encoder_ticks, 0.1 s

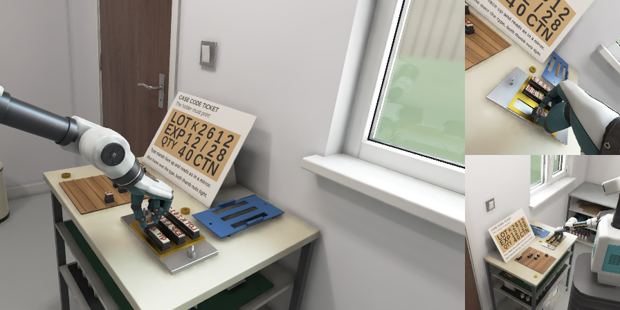R joints -18 59 71 64 -26 2, 310 -658 53, 0 0 -100, 94 -33 0, 5, tips 15 32 124, 16 59 125, 6 45 63, -10 43 56, -22 42 51. Torso joints 461. Base. Camera -184 -1095 458, 85 42 -33, 48 -87 11
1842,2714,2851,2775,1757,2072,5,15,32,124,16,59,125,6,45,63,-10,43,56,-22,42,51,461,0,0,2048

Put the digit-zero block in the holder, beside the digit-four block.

1862,2703,2832,2785,1749,2042,0,16,45,120,18,46,120,6,45,63,-10,43,56,-21,42,51,461,0,0,2048
